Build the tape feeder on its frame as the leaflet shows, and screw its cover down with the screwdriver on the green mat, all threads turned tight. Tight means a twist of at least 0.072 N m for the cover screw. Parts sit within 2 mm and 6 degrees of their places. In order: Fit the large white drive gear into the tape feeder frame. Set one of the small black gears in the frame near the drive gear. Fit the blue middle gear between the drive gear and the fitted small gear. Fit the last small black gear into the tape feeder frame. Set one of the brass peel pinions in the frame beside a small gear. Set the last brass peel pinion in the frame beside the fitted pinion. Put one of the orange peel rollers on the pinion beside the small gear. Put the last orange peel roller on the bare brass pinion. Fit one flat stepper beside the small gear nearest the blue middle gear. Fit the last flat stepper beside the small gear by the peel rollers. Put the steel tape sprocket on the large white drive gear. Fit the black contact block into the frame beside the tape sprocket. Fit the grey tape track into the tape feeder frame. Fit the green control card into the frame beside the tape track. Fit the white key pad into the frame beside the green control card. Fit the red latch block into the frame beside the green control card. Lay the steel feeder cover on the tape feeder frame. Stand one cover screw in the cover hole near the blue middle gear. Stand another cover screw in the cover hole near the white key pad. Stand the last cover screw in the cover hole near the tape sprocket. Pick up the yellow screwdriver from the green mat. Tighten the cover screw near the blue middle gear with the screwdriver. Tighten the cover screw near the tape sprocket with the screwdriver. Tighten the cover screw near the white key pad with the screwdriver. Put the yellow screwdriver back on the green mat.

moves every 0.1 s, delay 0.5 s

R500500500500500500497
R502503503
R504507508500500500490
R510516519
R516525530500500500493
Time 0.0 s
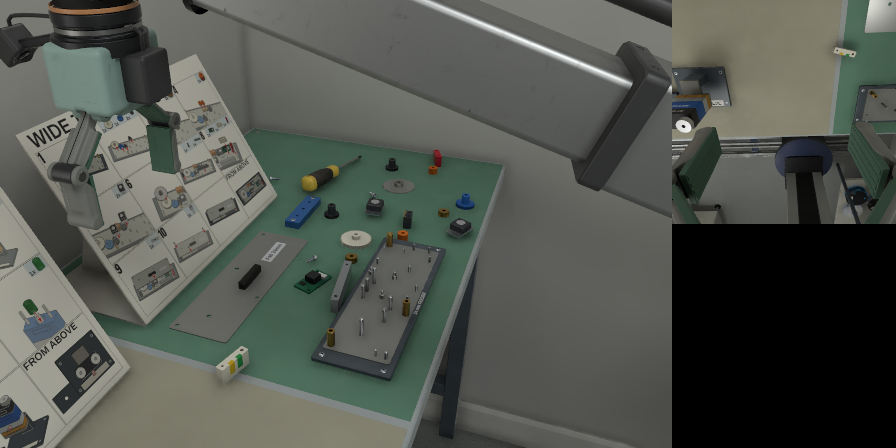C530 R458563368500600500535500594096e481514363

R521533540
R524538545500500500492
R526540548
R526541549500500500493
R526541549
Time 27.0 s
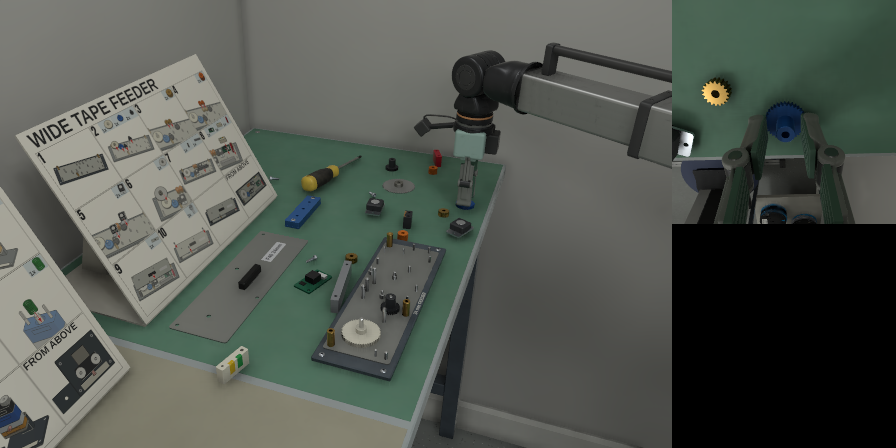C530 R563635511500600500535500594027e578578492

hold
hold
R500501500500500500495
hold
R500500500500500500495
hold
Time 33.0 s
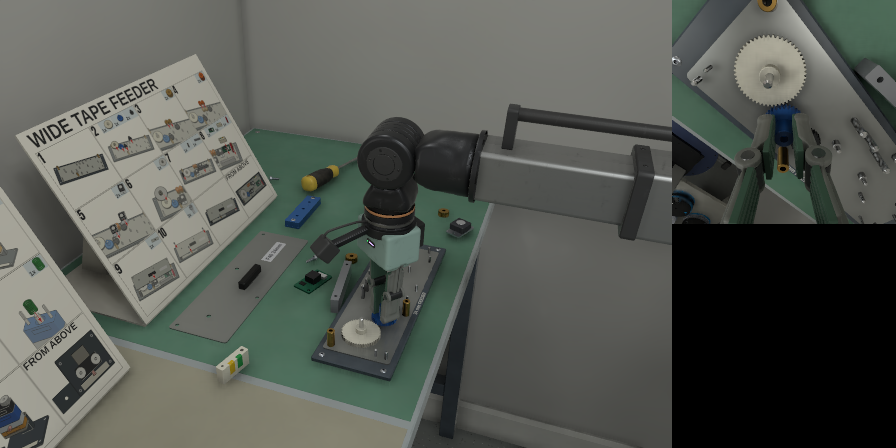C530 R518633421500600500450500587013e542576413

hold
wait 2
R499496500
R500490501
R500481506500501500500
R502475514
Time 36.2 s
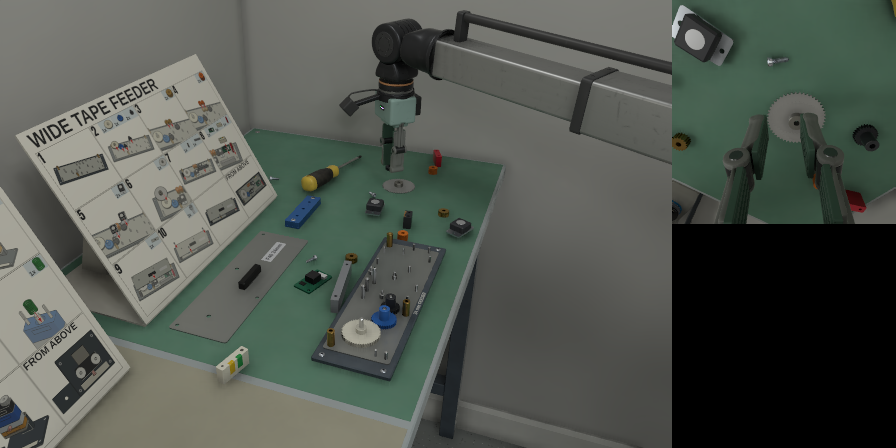C530 R529625529500600499464501593026e546569511

hold
hold
hold
R500502499
R500504499
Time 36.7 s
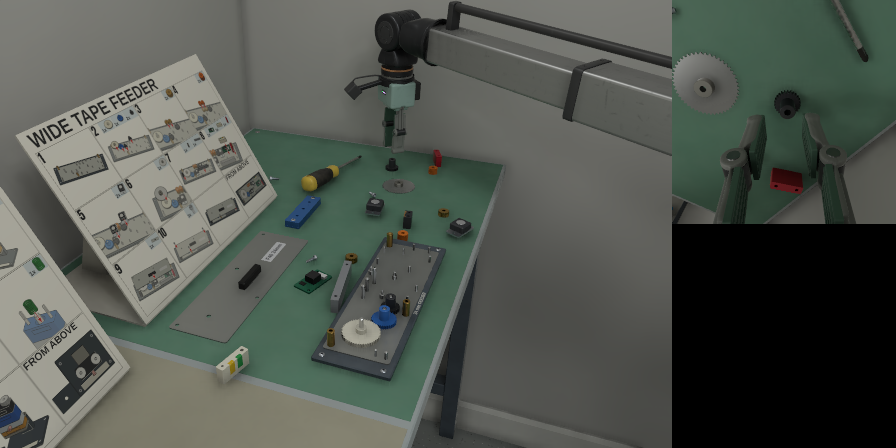C530 R531626552500600499466501594029e547571533

R500508499
R500512499
R500515499
R500516499
R499515499
R499513499
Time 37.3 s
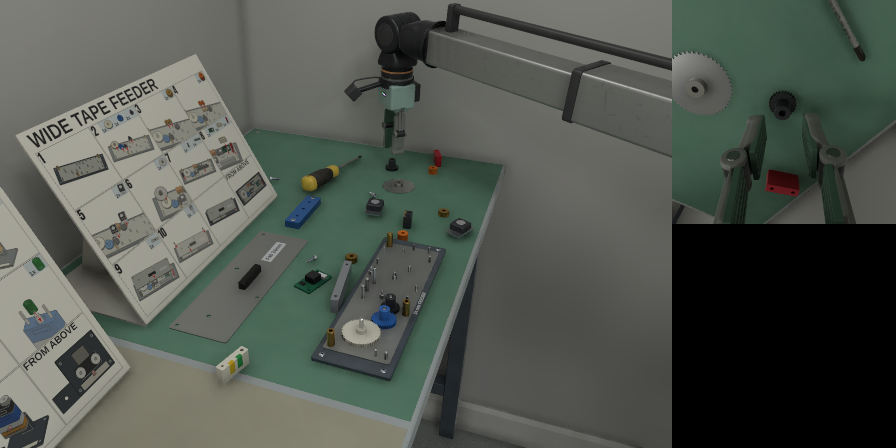C530 R531628553500600499466500594029e547572533

R500510500
R500507500
hold
R500502500
R500501500501501500481
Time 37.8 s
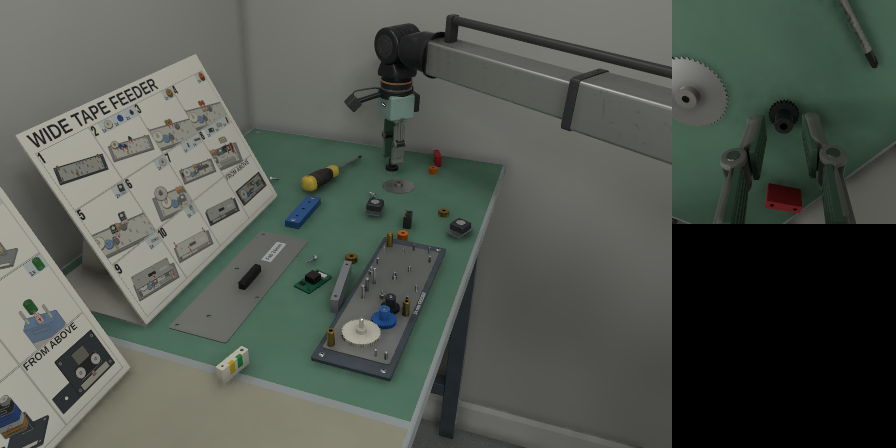C530 R531634552500600499466501594029e547578533

hold
R500500500500500500500
R500500500
hold
R500500500500500500494
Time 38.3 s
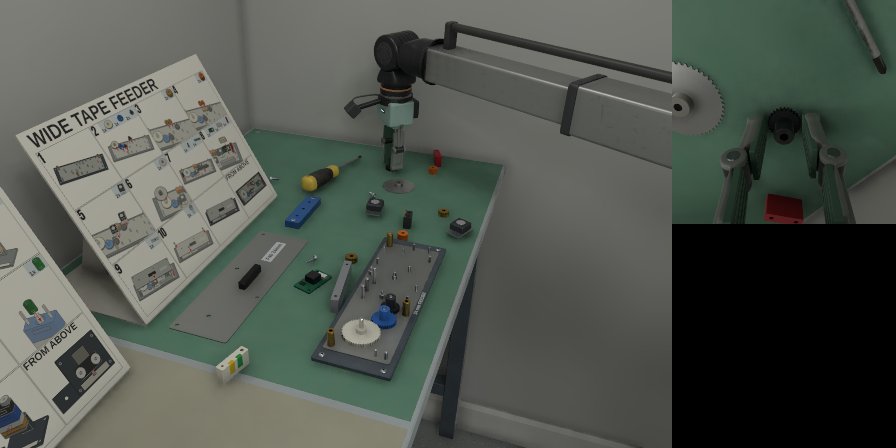C530 R531636552500600499466500594029e547579533

hold
hold
R500500500500500500504
hold
hold
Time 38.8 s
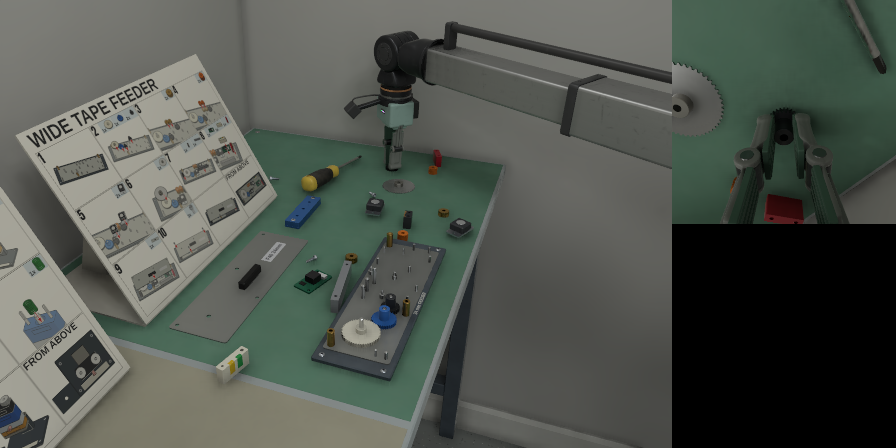C530 R531636552500600500466500594014e547579533

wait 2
R500496500
R500490500
R500479500
R500471498
R498466490500498500500
R497466478500496500500
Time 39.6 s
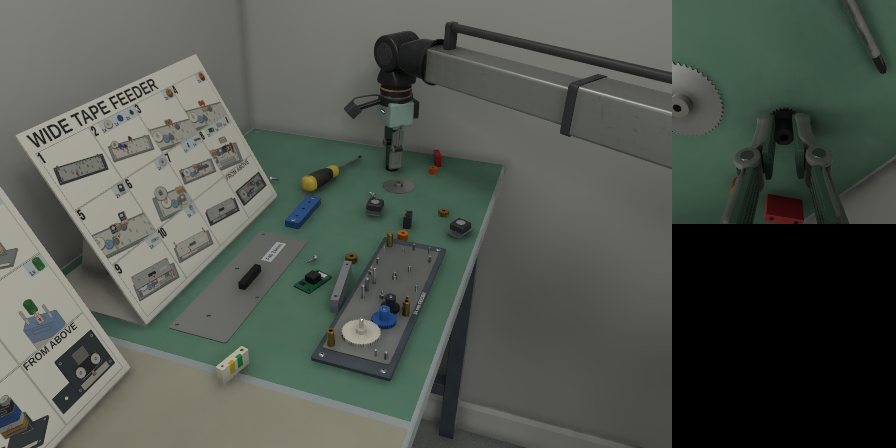C530 R531636552500600500466500594014e547579533

R494475460500493500500
R492485446500490500500
R491494435500488500500
R490498430500487500500
R490500429500487500500
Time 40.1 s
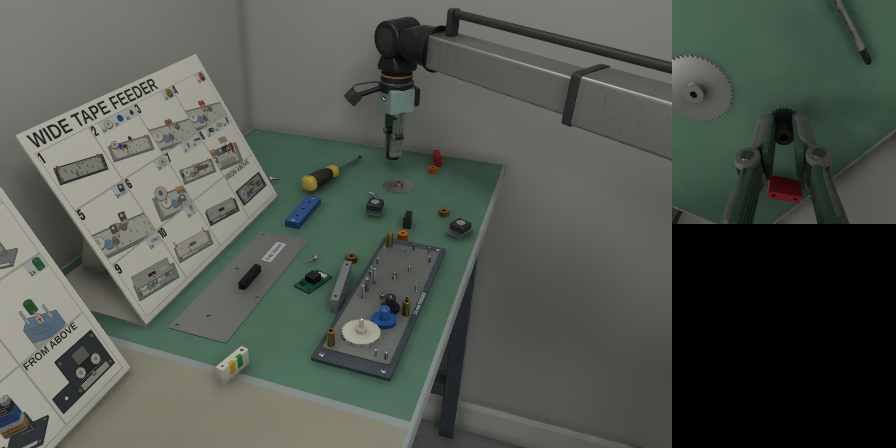C530 R531628552500600500466500594014e547572532

R489500429500487500500
R489500429500487500500
R489500429499487500500
R490500428499486500500
R490500429499486500500
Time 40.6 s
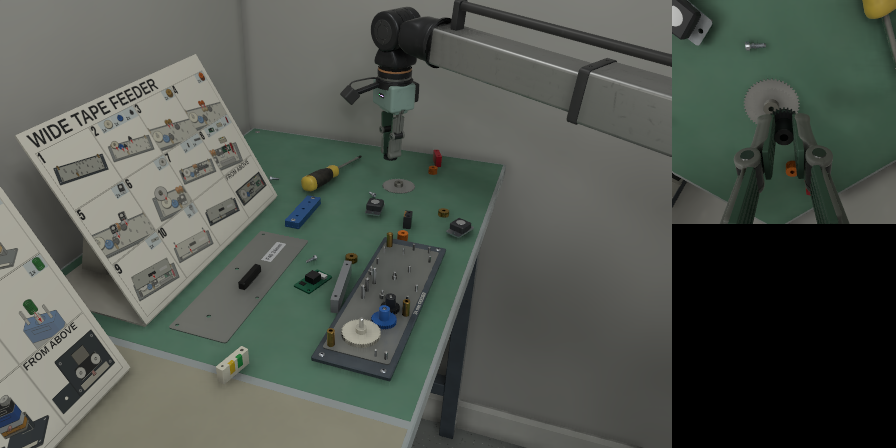C530 R528621527500600500452500588014e545566506

R490500429500487500500
R489500429500487500500
R489500428500487500500
R489500429499487500500
R490500429499487500500
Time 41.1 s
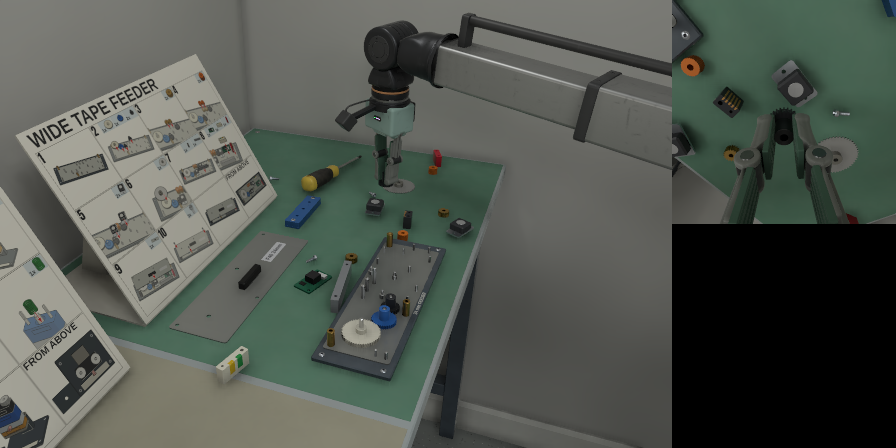C530 R523621498500600500436500577014e542566479

R490500430499487500500
R491501434500488500500
R491503441500489500500
R494505459500492500500
R497506478
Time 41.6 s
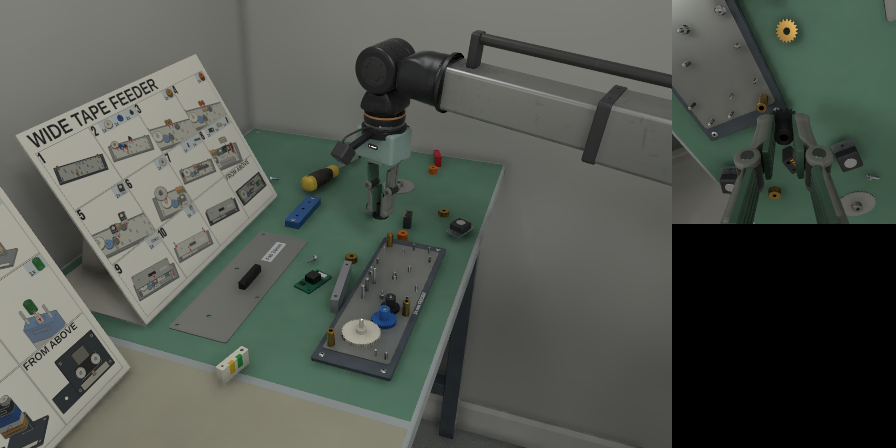C530 R519621469500600500423500564014e540566453

hold
hold
hold
hold
hold
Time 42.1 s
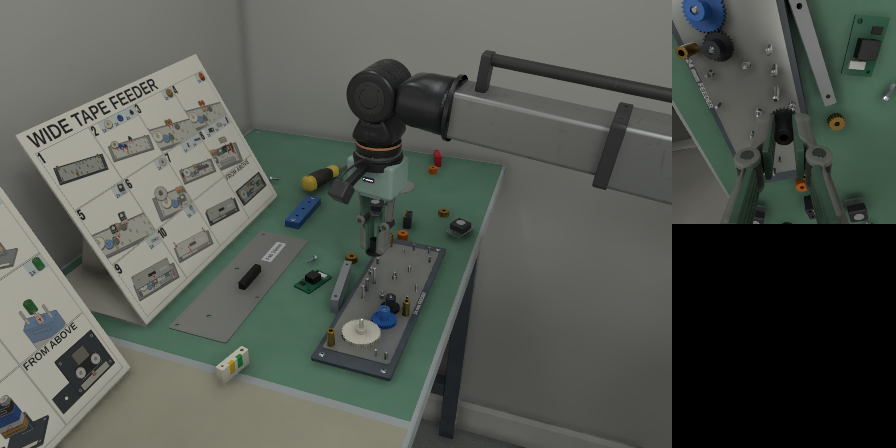C530 R516622446500600501414500552014e538567435

R500502500
R501503500
R501505500
R501506500
R500507500
R500507500
R500507500
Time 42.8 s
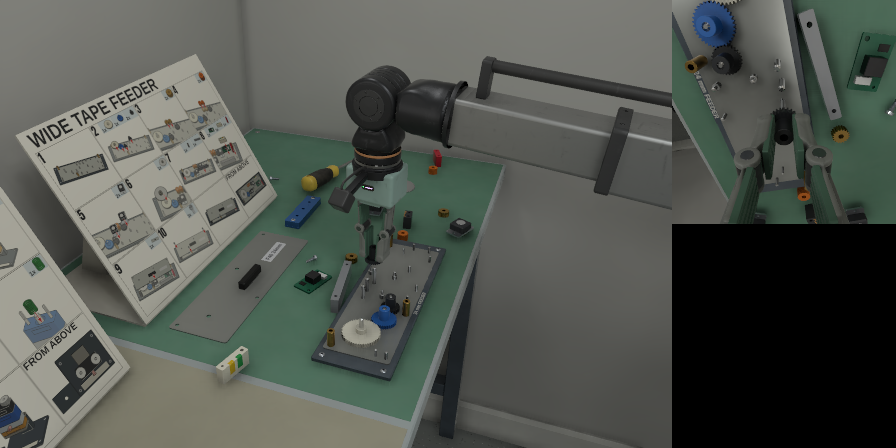C530 R516623444500600500414500551014e538568433

R500507500
R500507500
R500508500
R500508500
R500508500
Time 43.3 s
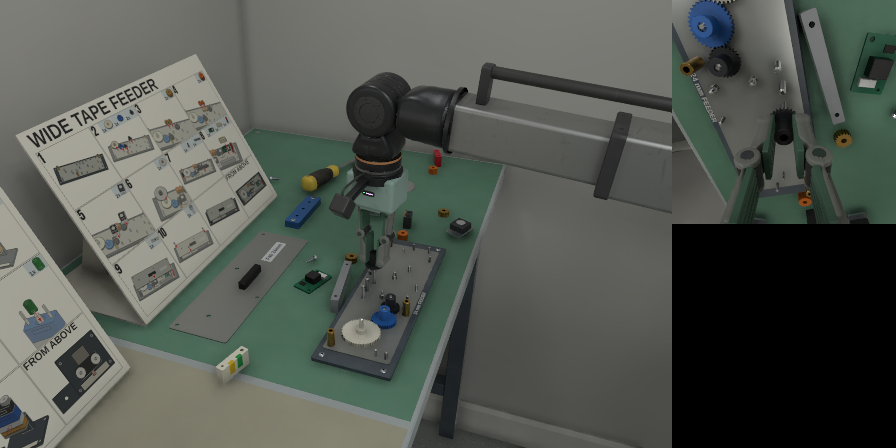C530 R516626444500600500414500551014e538571433

R500507500
R500507500
R500507500
R500508500
R500508500
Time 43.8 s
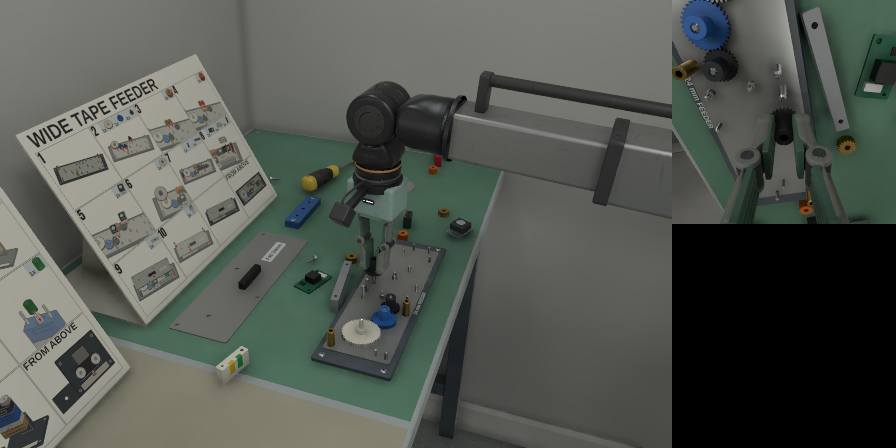C530 R516629444500600500414500551014e538573433

R500507500
hold
R500502500
hold
hold
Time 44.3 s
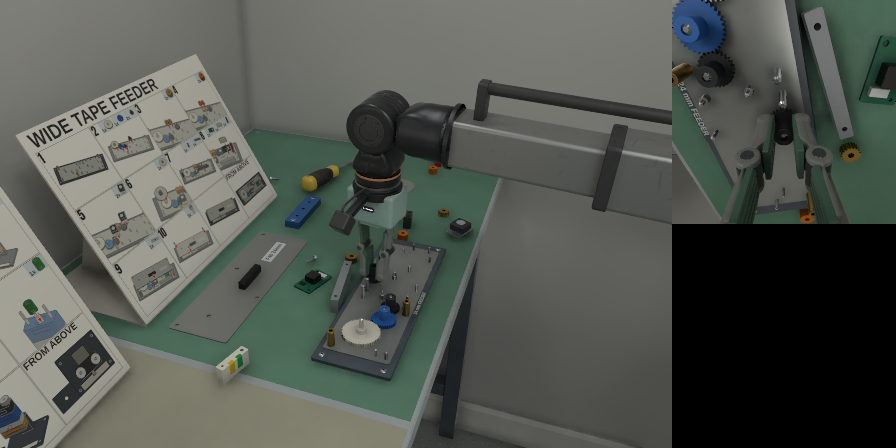C530 R516632444500600500414500551014e538575433

R500500500500500500510
R500500500500500500509
hold
hold
hold
R500496500
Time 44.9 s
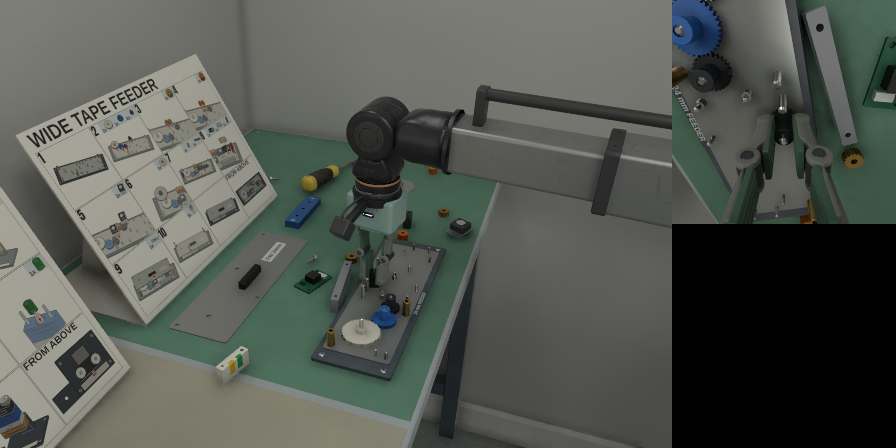C530 R516634444500600500414500551014e538577433

R499491500
R498482503
R496476508500502500503
R490478522500506500500
R484485536500510500504
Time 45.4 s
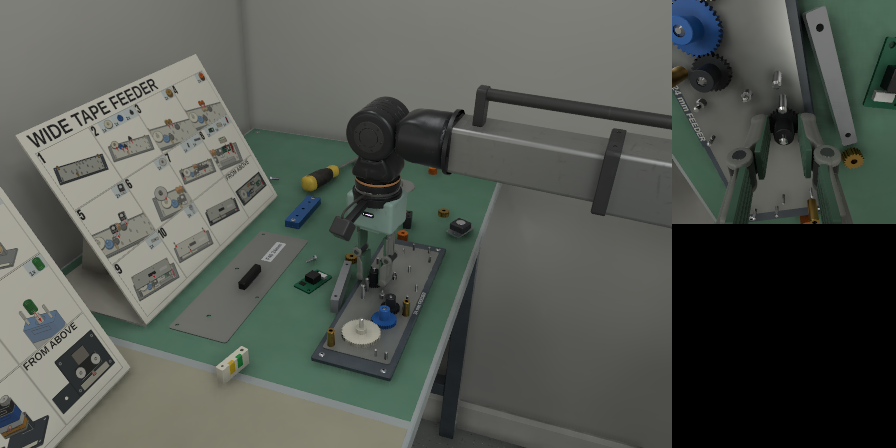C530 R516634444500600500414500551023e538577433

R479493546499512500500
R479499547499513500500
R484504535
R491506520500506500500
R496505508
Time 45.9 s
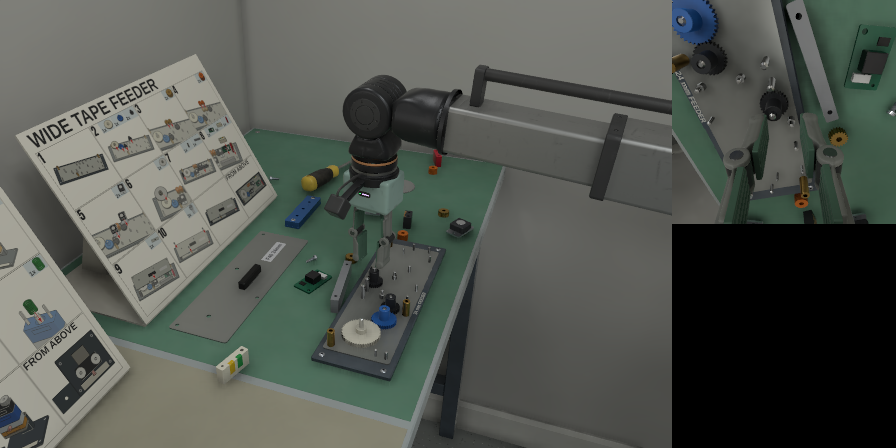C530 R513626450500600500417500555027e535570438

R499503502
hold
hold
hold
R500502500
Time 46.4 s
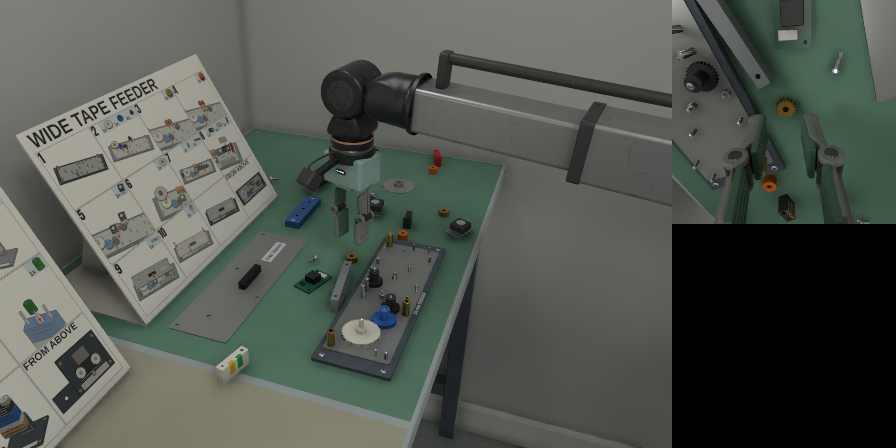C530 R507627463500600499424501565027e529571450

R500505500
R500509500
R500513500
R500516500
R500518500
R500518500
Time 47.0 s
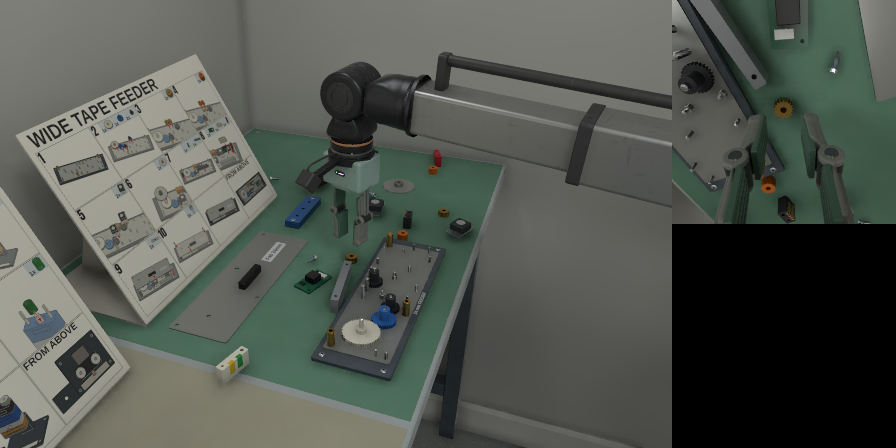C530 R507627463500600499424500565027e529571451

R500516500
R500512500
R500509500
hold
hold
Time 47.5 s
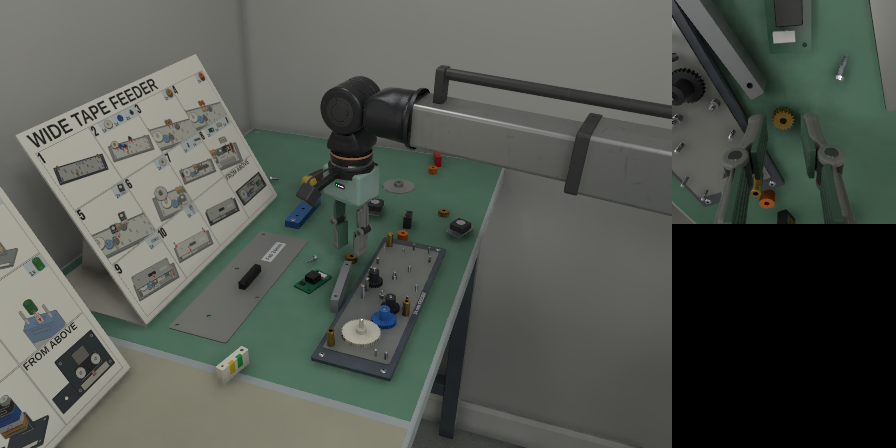C530 R507634463500600499424500565027e529577451

hold
R500500500501500500484
hold
hold
hold
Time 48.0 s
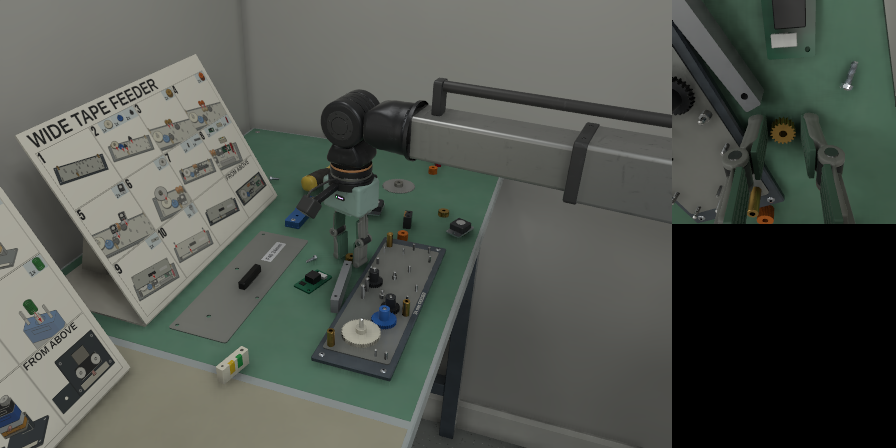C530 R507637463500600499424500565027e529580451

hold
hold
R500500500500500500493
hold
R500500500500500500504
hold
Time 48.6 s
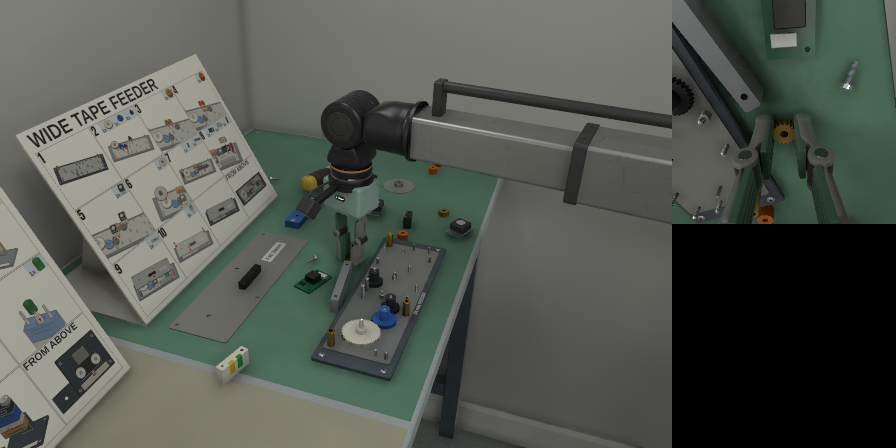C530 R507637463500600500424500565016e529580450

hold
hold
hold
R500496500
R500491500
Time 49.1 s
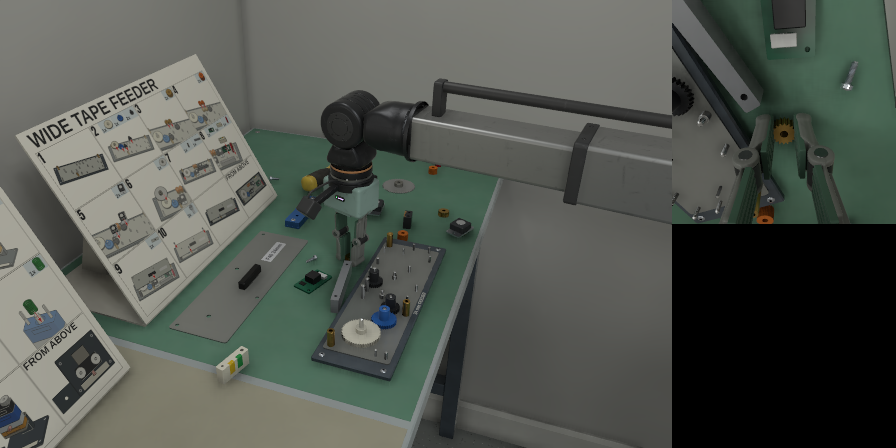C530 R507637463500600500424500565016e529580450

R500481499
R501474497
R503470487
R506472474
R509480458
R511490447
R512498446
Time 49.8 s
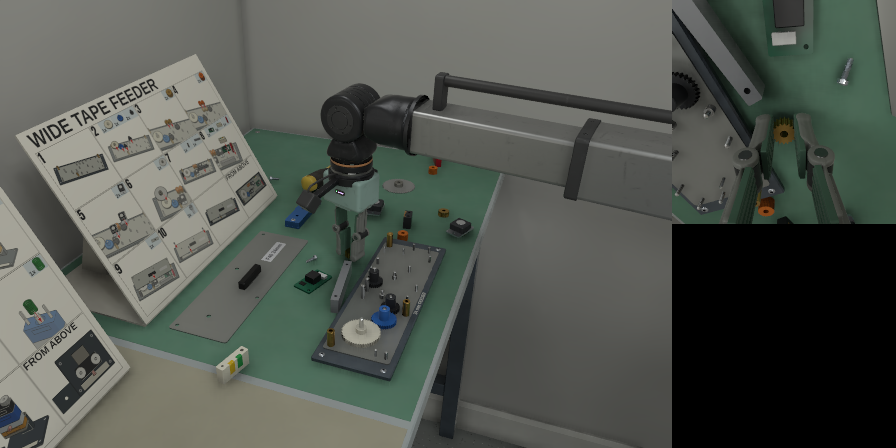C530 R507634463500600500424500565016e529578450

R510504453
R507507469
R503507484
hold
hold
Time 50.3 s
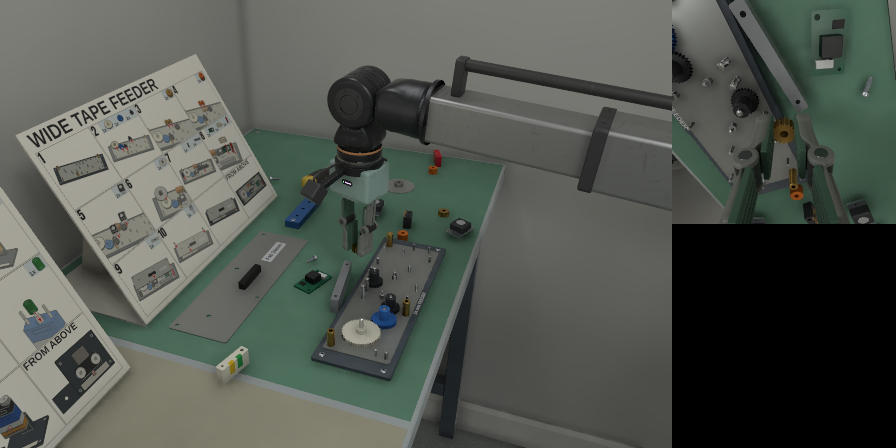C530 R510625449500600501424500565016e532570440

hold
hold
R500501500
R501502500
R501503500
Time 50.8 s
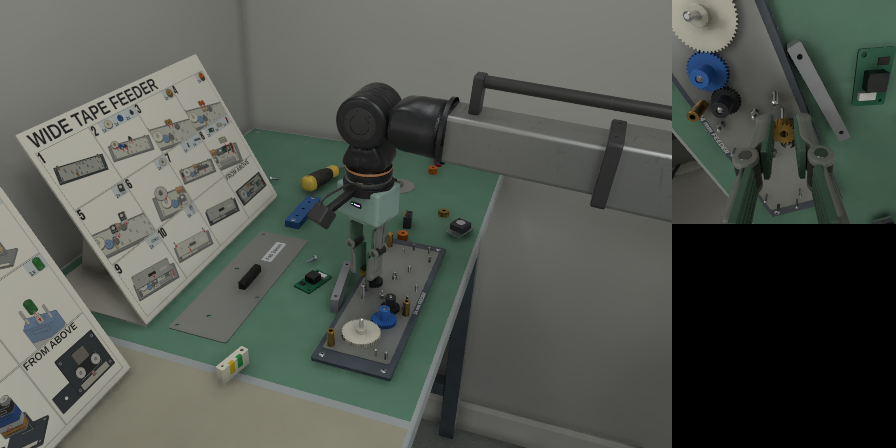C530 R513627439500600500424500565016e535572428

R501505500
R500506500
R500507500
R500507500
R500507500
R500507500
R500507500
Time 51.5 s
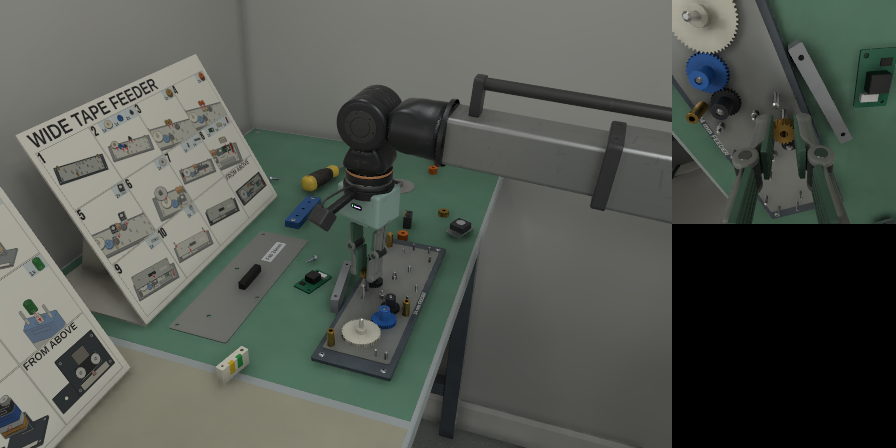C530 R513628439500600500424500565016e536573428

R500507500
R500507500
R500507500
R500507500
R500506500
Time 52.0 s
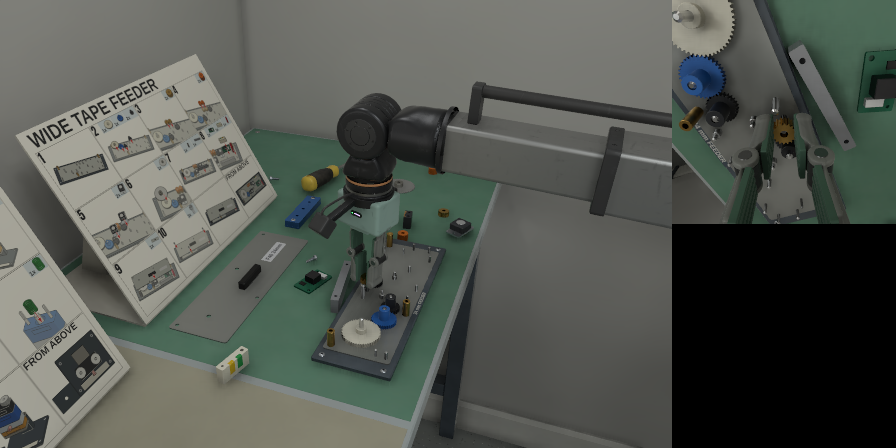C530 R513631439500600500424500565016e536575428

hold
hold
hold
hold
R500500500500500500510
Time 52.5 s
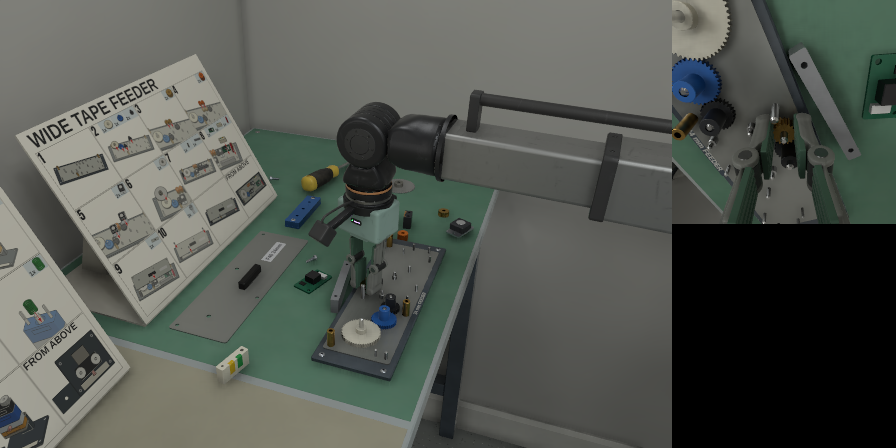C530 R513634439500600500424500565016e535578428

R500500500500500500506
hold
hold
R500498500
R500494500
R501486501
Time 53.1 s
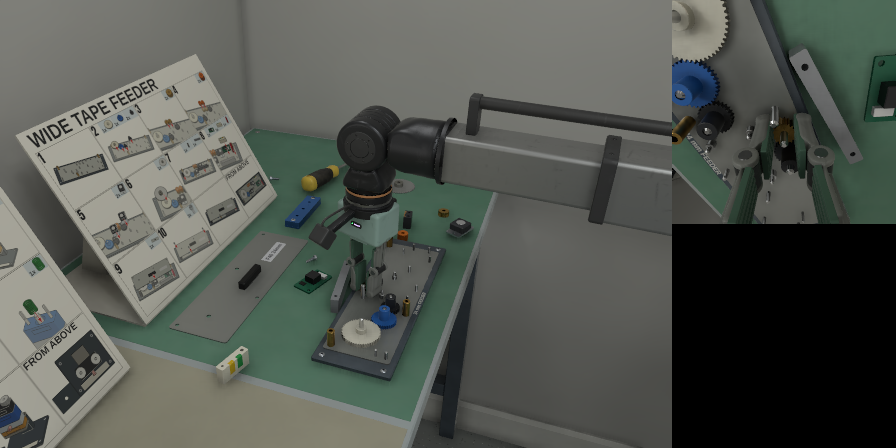C530 R513635439500600500424500565017e536578428

R502477502
R507474511
R515477524
R523485538
R529492548500500500503
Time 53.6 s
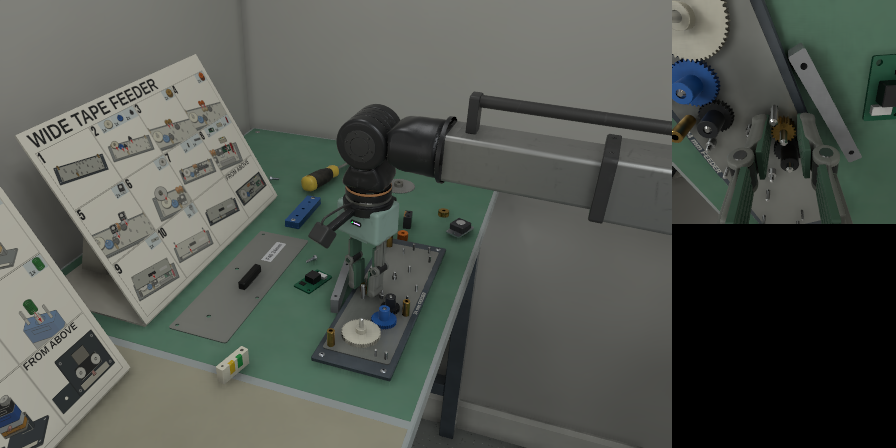C530 R513633439500600500424500565022e536577428

R532497552
R534499555
R534500555500500500503
R534500555
R534500555
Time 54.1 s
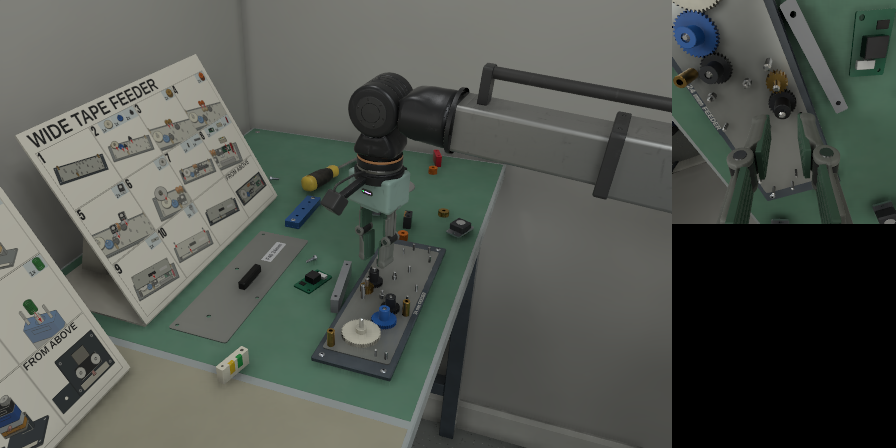C530 R519625449500600500424500565022e541570437

R534500555
R534500555500500500503
R534501555
R533501554
R531502551
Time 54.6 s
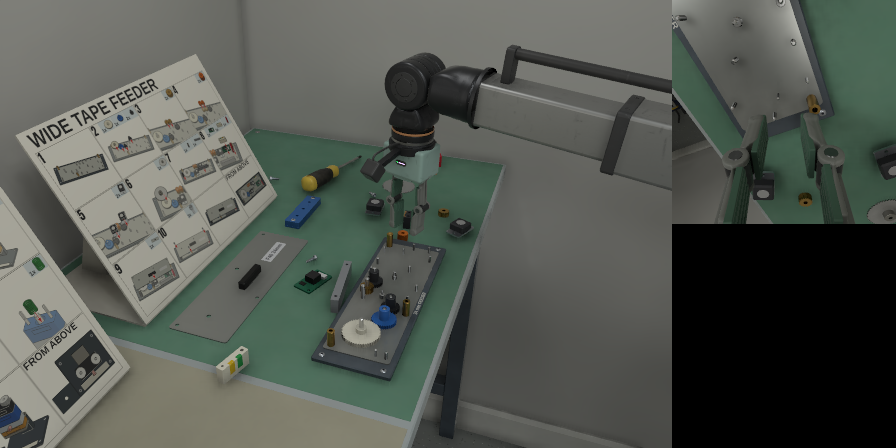C530 R533625472500600500424500565027e553570457

R525504541
R516506526
R508506513
hold
hold
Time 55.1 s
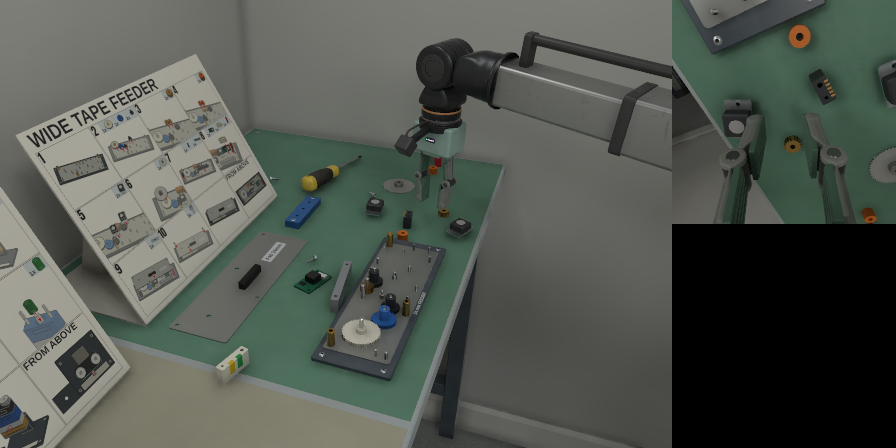C530 R545625492499600499424500565030e562570473

hold
hold
R500502500
R500505500
R500510500
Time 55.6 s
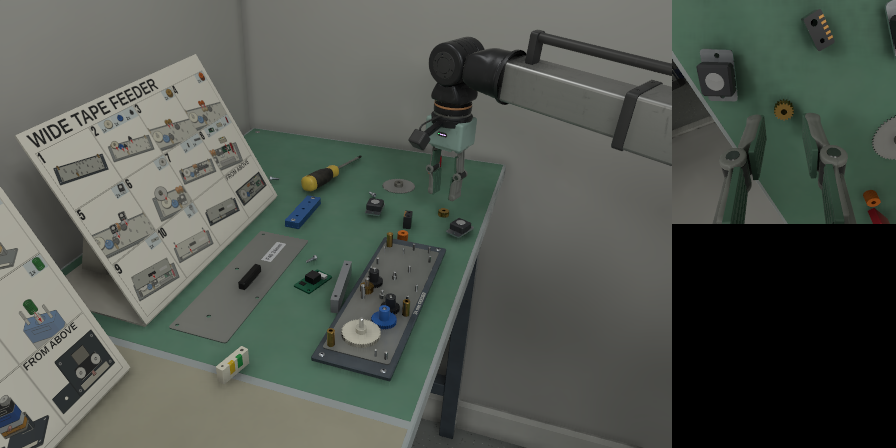C530 R550627501500600500424500565030e568571483

R500514500
R500516500
R500517500
R500517500
R500516500
R500512500
R500509500
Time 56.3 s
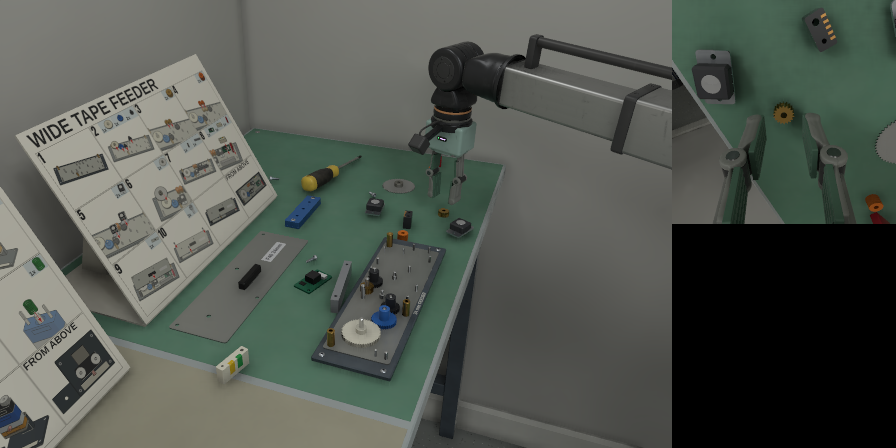C530 R550630501500600500424500565030e568574483

hold
hold
hold
R500500500500500500482
hold
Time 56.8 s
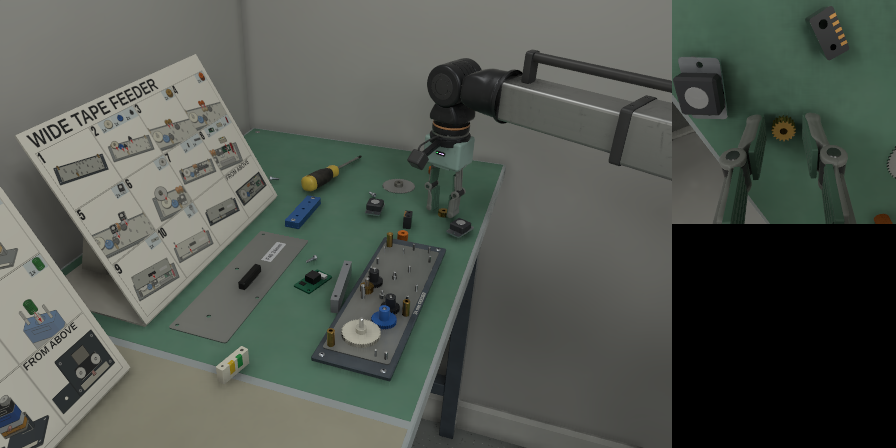C530 R550637501500600500424500565030e568580483

hold
hold
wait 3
R500500500500500500494
hold
R500500500500500500494
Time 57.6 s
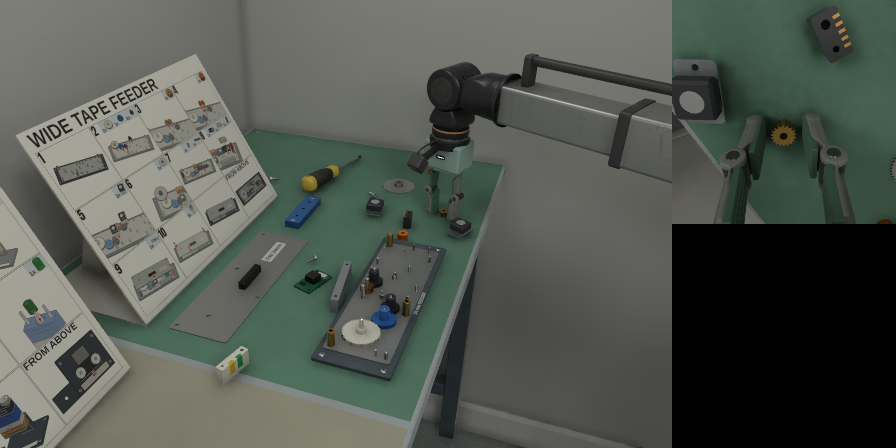C530 R550637501500600500424500565029e568580483

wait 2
R500496500
R500490500
R499479499
R498471496
R490469484500499500500
R482473469500497500500
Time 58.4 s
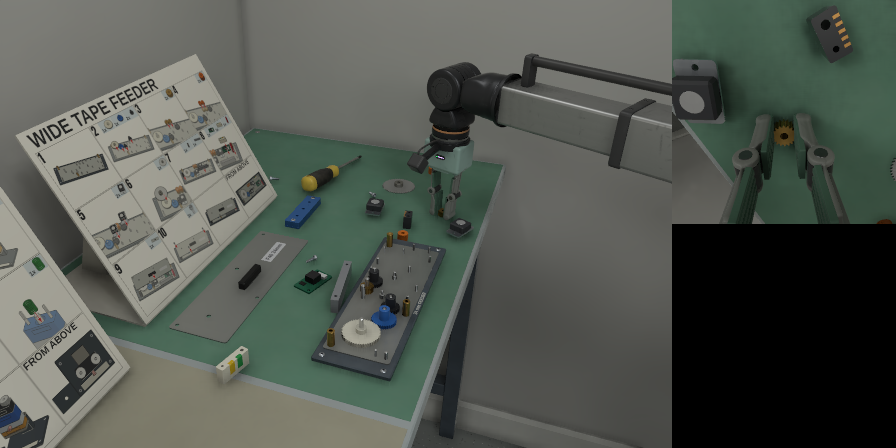C530 R550637501500600500424500565016e568580483

R473483454500496500500
R467491445500496500500
R464497439500496500500
R463500437500495500500
R463500437500495500500
